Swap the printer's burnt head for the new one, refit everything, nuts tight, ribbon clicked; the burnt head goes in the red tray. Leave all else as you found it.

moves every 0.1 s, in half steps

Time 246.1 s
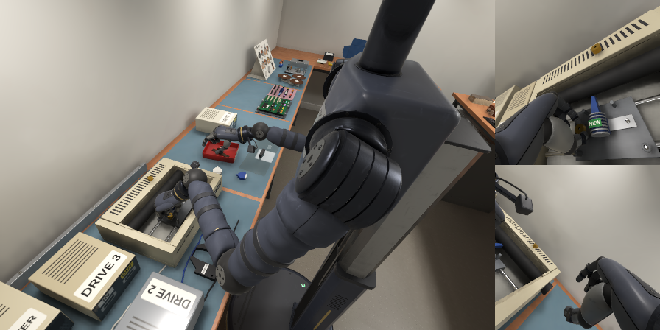C540 R477649449444582511417444498032t515515624i515579625m506543574r490541566l479539559e602629433 L447679383500600500600500500006t516469624i516440625m507456569r490459563l478459556e508630309

Lt497484495i503516494
Lt497483495i504516494
Lt497482495i504517494
Lt497481495
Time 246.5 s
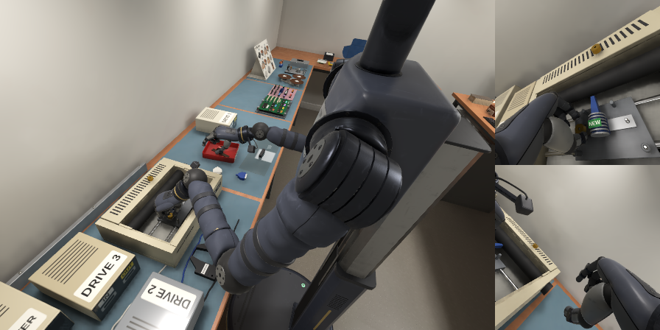C540 R477649449444582511417444498032t515515624i515579625m506543574r490541566l479539559e602629433 L447679383500600500600500501005t515469625i519442625m507456569r490459563l478459556e508630309

Li502517494
Lt498480495
hold
Lt499481496i498513495
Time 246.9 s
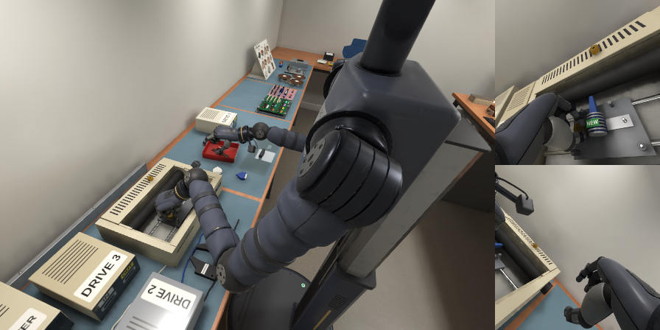C540 R477649449444582510417444498032t515514624i515579625m506543574r490541566l479539559e602629433 L448679383500600501600500500000t513466625i523448624m507456569r490459563l478459556e508630310

Lt490498499i505497501
Lt488500499i507494501
Lt489501498
Lt497502499i500493501
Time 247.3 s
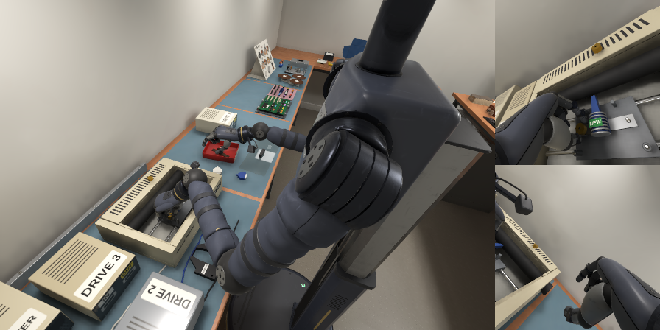C540 R477649448444582511417444498032t515515624i515579625m506543574r490541566l479539559e602629433 L447679382500600500600500501003t502467624i530443625m507456569r490459563l478459556e508630309

Lt507505499i492493500
Lt513506500i487493500
Lt513503500i488497500
L501500502t508497499i494503499
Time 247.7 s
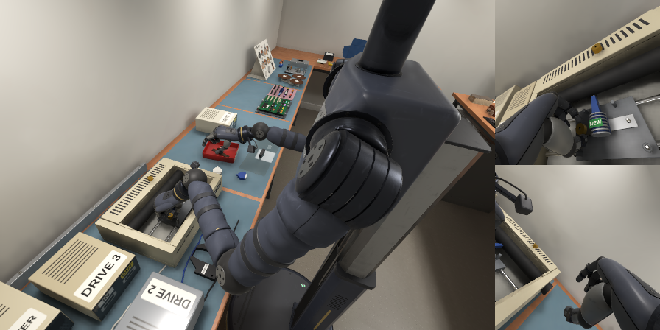C540 R477649449444582510417444498032t515515624i515579625m506543574r490541566l479539559e602629433 L447679382500600500600500501012t515473624i516436625m507456569r490459563l478459556e508630309

R500500500 Lt504488497i499512497
Lt501482496i502518495
Lt498483496i503517495
R499500498 L499498498
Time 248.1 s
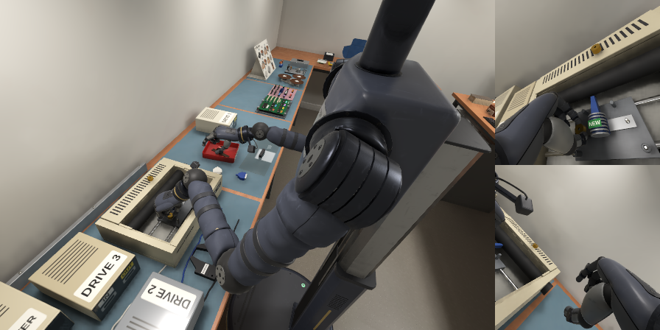C540 R477649449444582511417444498032t515514624i515579625m506543574r490541566l479539559e602629433 L447679383500600500600500500006t515469624i516441625m507456569r490459563l478459556e508630310

Lt497483495
Lt498482495i503516494
Lt498481495
Li503516494
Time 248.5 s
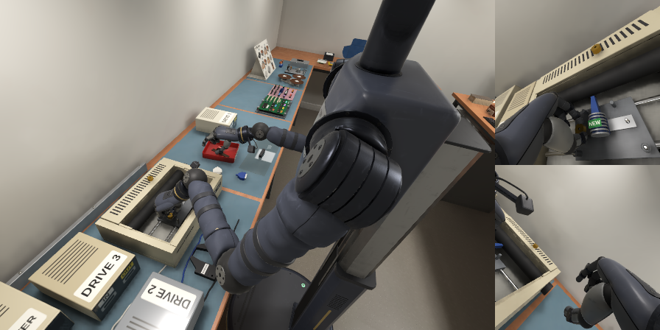C540 R477649449444582511417444498032t515514624i515579625m506543574r490541566l479539559e602629433 L447679383500600500600500501005t515469625i520442625m507456569r490459563l478459556e508630309

Lt497480495i501516494
Li500517494
Lt498481496
Lt491497499i504498501
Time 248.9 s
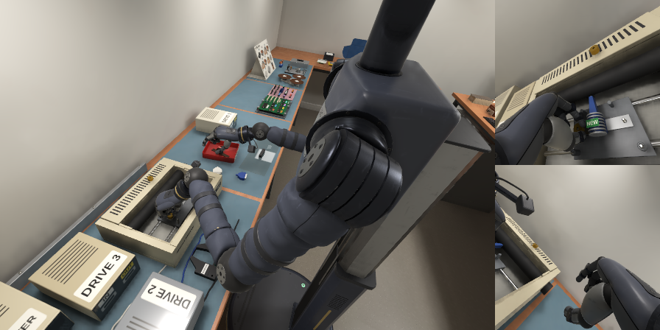C540 R477649449444582510417444498032t515515624i515579625m506543574r490541566l479539559e602629433 L448678384500600501600500500000t512466626i524449624m507456569r490459563l478459556e508630310

Lt489499499i506495501
Lt489500498i507494501
Lt495501499i502493501
Lt504504500i495492501
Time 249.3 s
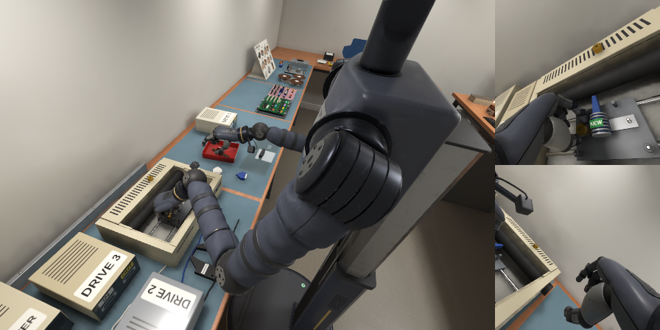C540 R476649448444582511417444498032t515515624i515579625m506543574r490541566l479539559e602629433 L447679382500600500600500501004t502468624i529442625m507456569r490459563l478459556e508630309

Lt512506500i489493500
R503500501 Lt514505500i487495500
L501500502t510500499i491501499
Lt505491498i497509498
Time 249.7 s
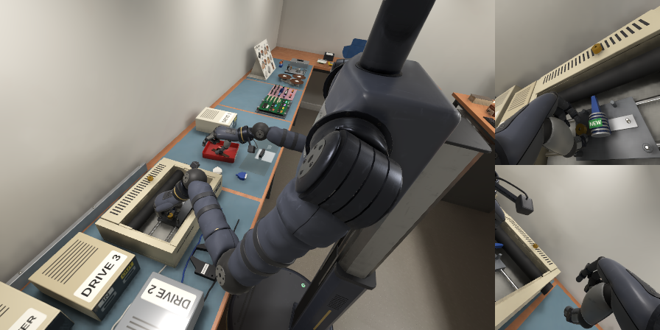C540 R477649449444582510417444498032t515515624i515579625m506543574r490541566l479539559e602629433 L447679382500600500600500501012t515473624i516436625m507456569r490459563l478459556e508630309

Lt502483496i501517496
Lt502481496i503517496
L499500498t498483496i503516495
Lt497483495
Lt497482495i503516494
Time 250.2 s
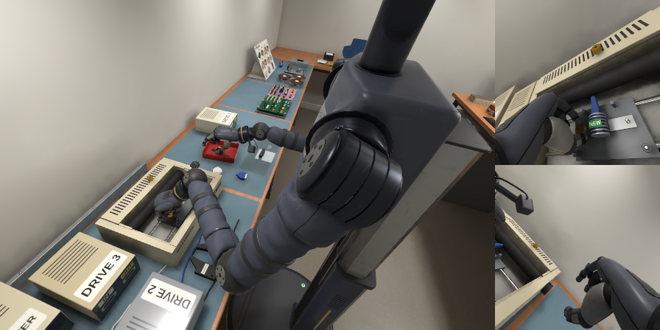C540 R477649449444582511417444498032t515515624i515579625m506543574r490541566l479539559e602629433 L447678383500600500600500500006t516470625i517441625m507456569r490459563l478459556e508630309

hold
Lt497481495i503516494
Lt497480495i502516494
Li502517494
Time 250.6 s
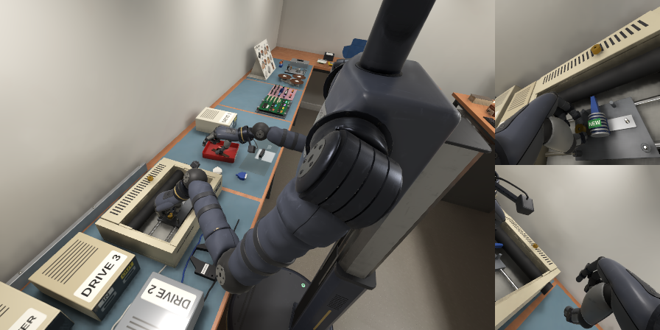C540 R477649449444582511417444498032t515514624i515579625m506543574r490541566l479539559e602629433 L447678383500600500600500501005t515469625i521442625m507456569r490459563l478459556e508630310

Lt498480495
Lt499481496
Lt490498499i505495501
Lt488501499i507490502
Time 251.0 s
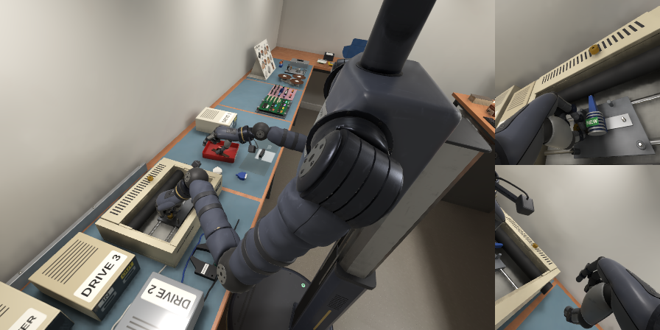C540 R477649449444582510418443498032t515514624i515579625m506543574r490541566l479539559e602629433 L448678383500600501600500500000t512465626i523455621m507456569r490459563l478459556e509630310

Lt490502499i507487504
Lt499504499i499490502
Lt509506500i491492501
L503498501t514506500i487494500
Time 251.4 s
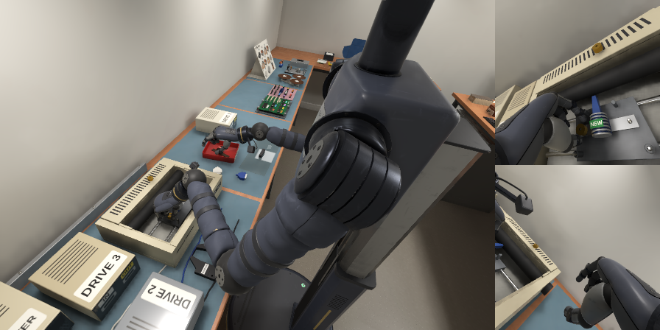C540 R477649448444582511417444498032t515515624i515579625m506543574r490541566l479539559e602629433 L447679382500600500600500501008t504470625i526439625m507456569r490459563l478459556e508630309

L503498503t512502500i489498500
Lt507494498i495506498
Lt503486497i500514497
Lt502482495i503518495
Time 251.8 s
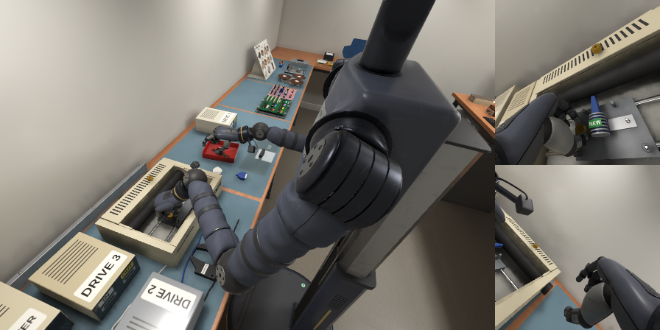C540 R477649449444582511417444498032t515514624i515579625m506543574r490541566l479539559e602629433 L447679382500600500600500501008t516470624i516440625m507456569r490459563l478459556e508630309

Lt498483496i503516495
L499500498t497483495i503516494
hold
Lt497482495i503516494
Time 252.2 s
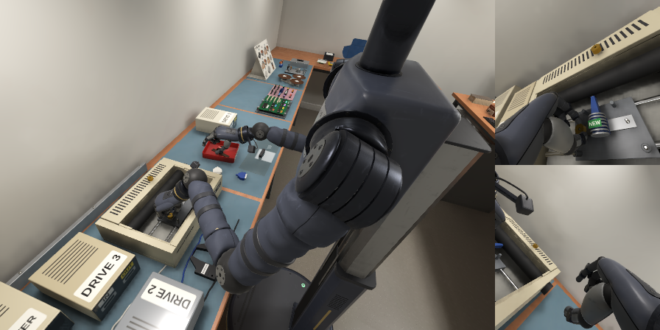C540 R477649449444582511417444498032t515514624i515579625m506543574r490541566l479539559e602629433 L447679383500600500600500500006t515469624i517441625m507456569r490459563l478459556e508630309

Lt497481495
Lt497480495i502516494
Lt498480495i501516494
Lt498480495i501517494
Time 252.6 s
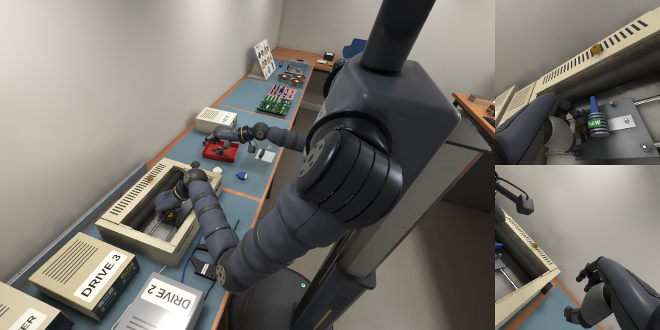C540 R477649449444582511417444498032t515515624i515579625m506543574r490541566l479539559e602629433 L448678383500600501600500500002t514467625i522445625m507456569r490459563l478459556e508630310

Lt498480495
Lt500487498i499508498
Lt494494499i501498501
Lt488501499i507488504
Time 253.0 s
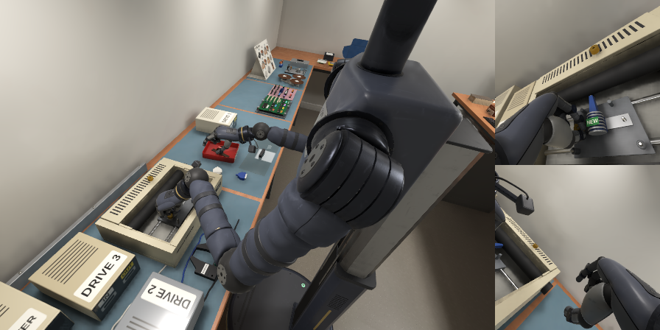C540 R477649449444582511418443498032t515514624i515579625m506543574r490541566l479539559e602629433 L448678383500600501600500500000t512465626i523455622m507456569r490459563l478459556e509630310

Lt488502498i507487503
Lt494504499i504484504
Lt505506499i496487502
Lt512506500i490492501
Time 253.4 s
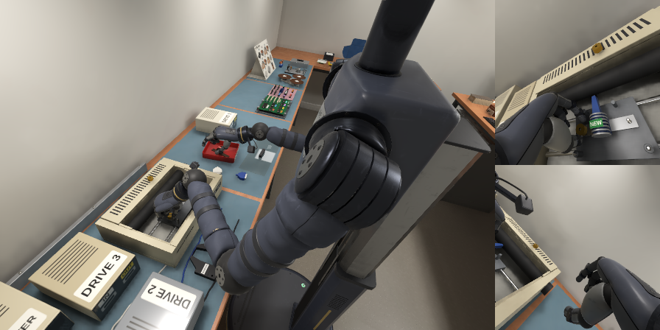C540 R477649448444582511417444498032t515515624i515579625m506543574r490541566l479539559e602629433 L447679382500600500600500501009t505471625i525438625m507456569r490459563l478459556e508630309

Lt501500500i499500500
Lt500499500i500499500m500500501
Lt505500500i495497500m499501505r500500502l500500501
L501500502l500500502
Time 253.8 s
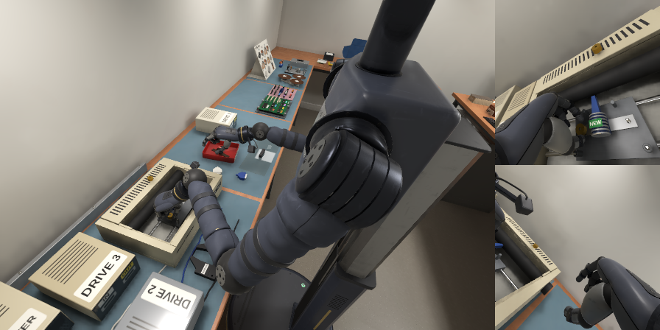C540 R477649449444582510417444498032t515515624i515579625m506543574r490541566l479539559e602629433 L447679382500600500600500501011t511472625i520435626m506457572r490459564l478459557e508630309

L500498500t507504500i494495500
L500488500t504512499i497489500r500500502
L500472500500502500500t501511500l500501501
L495448506500504500500t500508500l501502502
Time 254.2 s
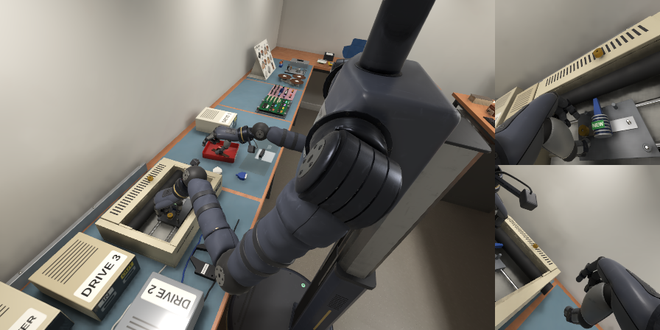C540 R477649449444582511417444498032t515515624i515579625m506543574r490541566l479539559e602629433 L447674383500600500600500499027t516482624i515425626m506457574r490459566l478460559e508630309

L486428515500508500500t499502500
L473420534500520500500e455478518
L460424552500530500500e441468527
R498500501 L446446569498540501500
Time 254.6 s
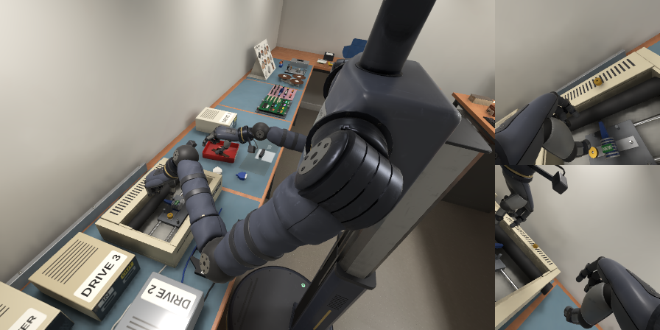C540 R477649448444582511417444498032t515514624i515579625m506543574r490541566l479539559e602629433 L441659390500600500599500486028t515483624i515424626m506457574r490459566l479461560e499625313

L435472581500548500500
L431484587500552500500
L432490584500550500500
L449502566502538499500
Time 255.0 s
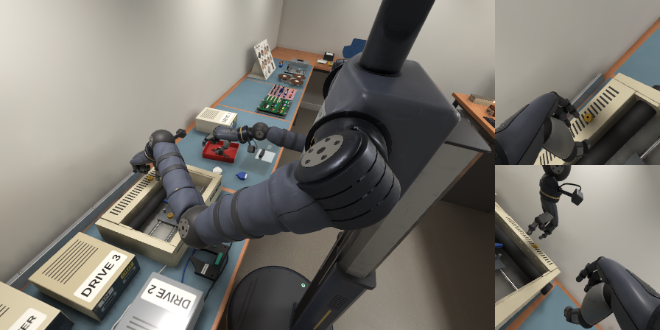C540 R477649449444582511417444498032t515514624i515579625m506543574r490541566l479539559e602629433 L425655410500600499585499448028t515483624i515424626m506457574r490459566l479461560e486613325

L467512542503524501500
L485518519503512501500
L497516505
hold
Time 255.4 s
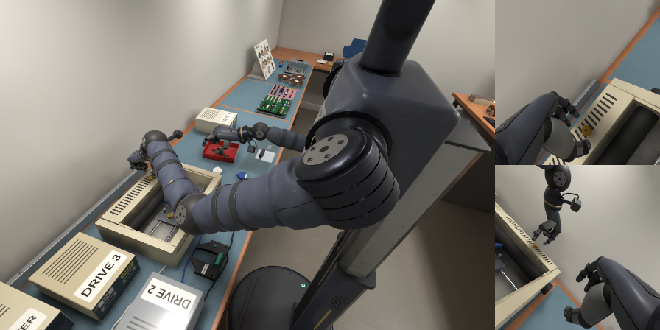C540 R477649449444582511417444498032t515515624i515579625m506543574r490541566l479539559e602629433 L422657414500600500581500441028t515483624i515424626m506457574r490459566l479461560e484609330

L500504500500500500500
hold
L500500500
L500502500t500494500i500505500
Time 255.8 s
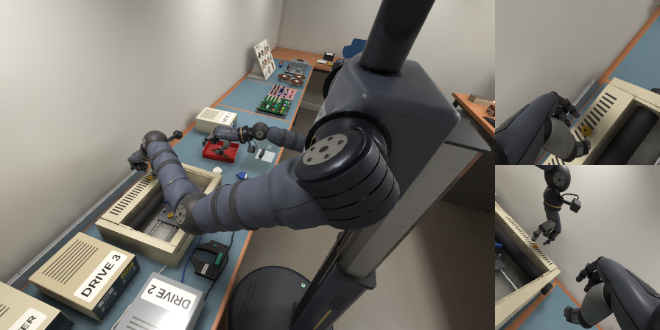C540 R477649449444582511417444498032t515514624i515579625m506543574r490541566l479539559e602629433 L422658414500600500581500441028t515483624i515424626m506457574r490459566l479461560e484609330

L499508498
L500514500i500505500
L500522500t500496500i500506500
L500524500t500496500i500506500
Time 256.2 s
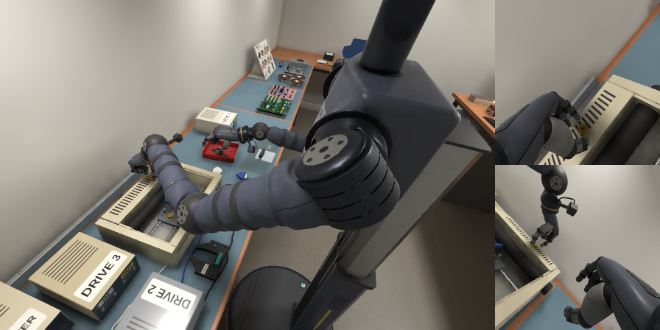C540 R477649449444582511417444498032t515515624i515579625m506543574r490541566l479539559e602629433 L422662414500600500581500441018t515476624i515430626m506457574r490459566l479461560e484609331

L500520500t500496500i500506500
L502514499t500496500i500506500
Lt500496500i500506500
Lt500496500i500506500
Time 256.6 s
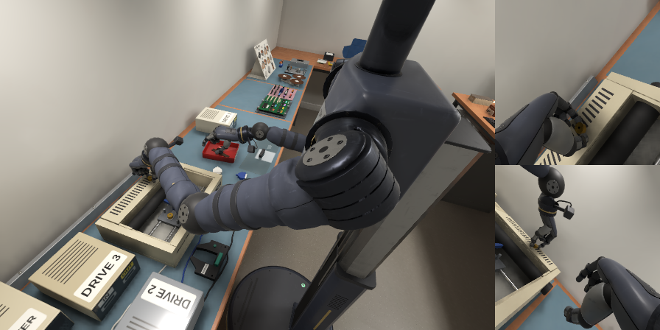C540 R477649449444582511417444498032t515514624i515579625m506543574r490541566l479539559e602629433 L422664414500600500581500441010t515472624i516437626m506457574r490459566l479461560e485610331

Lt499495500i500507500
Lt500495500i501507500
Lt500496499i500505498l500500499
L499502498t501491497i501510496m500500498r500500497l500500498
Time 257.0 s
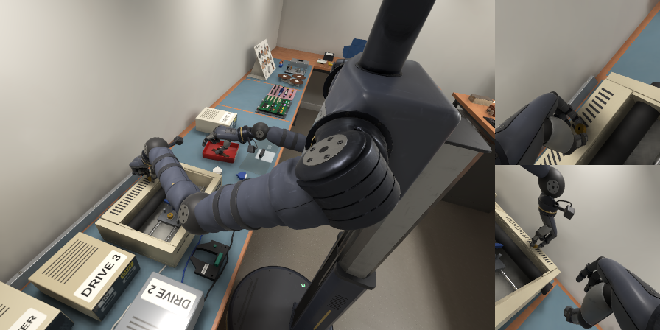C540 R477649449444582511417444498032t515515624i515579625m506543574r490541566l479539559e602629433 L422664414500600500581500441007t515471625i515440626m506457574r490459566l479461560e485610331

Lt502485495i503515494m500500497l501500497
hold
Lt502484495m500500497r500500497l501499497
L500492500i502515495m500500497
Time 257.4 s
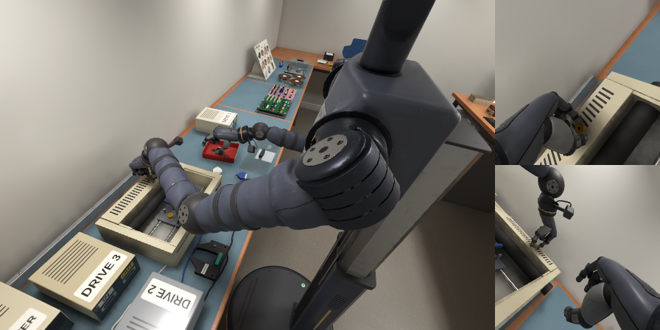C540 R477649449444582511417444498032t515515624i515579625m506543574r490541566l479539559e602629433 L422664413500600500581500441006t515469624i517440626m506457571r491459562l480461556e485610331

L504486501t502485496m500500497r500500497l500500497
L522480495
L544480486m500500497r499500497l500500498
L568488477
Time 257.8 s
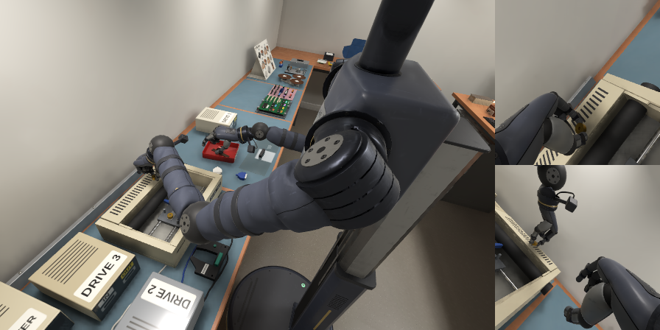C540 R477649449444582510417444498032t515514624i515579625m506543574r490541566l479539559e602629433 L429660412500600500581500441006t515469624i517440626m506457567r490460559l479461554e487613327

L583500472e530540449
L586512473m500500497r500499498l500499498
L580524475
L571540478
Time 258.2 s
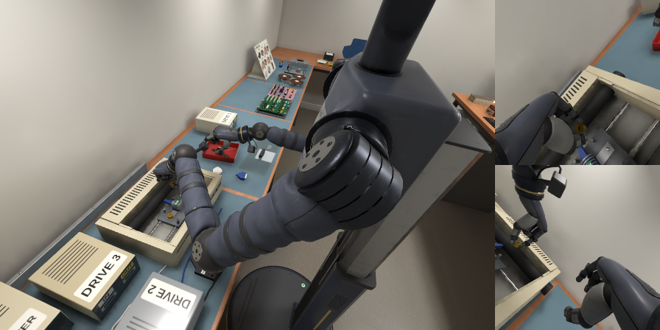C540 R477649449444582511417444498032t515514624i515579625m506543574r490541566l479539559e602629433 L445663406500600500581500441006t515469624i517440626m506456565r490459557l479460552e495622317

L555548483t503485495m500499498r500499499l500499499
L534546489
L517542495
L505530496t502486496m500499500r500499499l500499500
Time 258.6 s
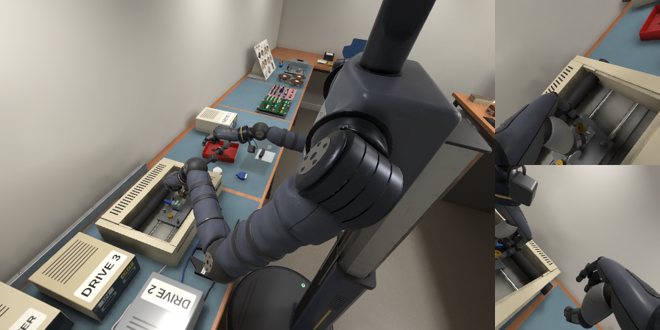C540 R477649449444582511417444498032t515515624i515579625m506543574r490541566l479539559e602629433 L454674403500600500581500441006t516469624i517440626m506455563r490458556l478459551e501626313

L502518499
L498508501
hold
hold
L500498500
